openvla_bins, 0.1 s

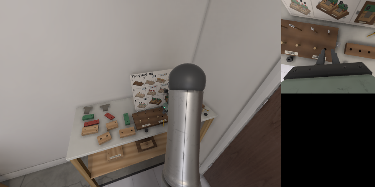R 183 136 840, -17 60 78, 85 -31 43, 20. Base. Camera 676, 0 -81 -59

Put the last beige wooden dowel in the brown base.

145 126 131 126 130 128 46 128 128 128
